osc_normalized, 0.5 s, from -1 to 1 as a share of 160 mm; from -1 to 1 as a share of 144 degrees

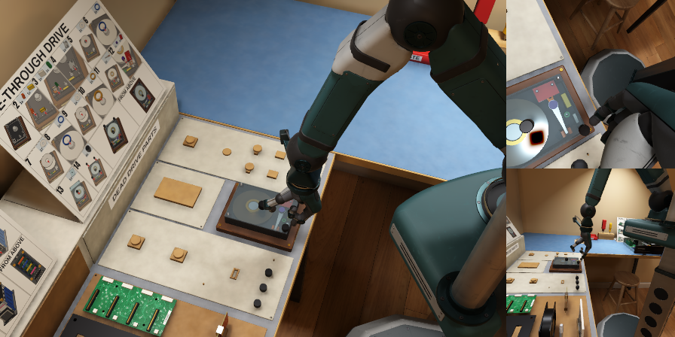R 302 335 101, 17 59 -79, -20 -76 -62, 36, tips 16 16 109, 15 89 125, 6 44 74. Base. Camera -340 606 1145, 59 -19 -79, -31 -95 0

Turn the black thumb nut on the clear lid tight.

[0.010, -0.019, -0.037, 0.019, -0.050, 0.277, 0.40, 0.003, 0.033, -0.004, 0.000, 0.000, 0.000, 0.000, 0.000, 0.000, 0.000, 0.000, 0.000]
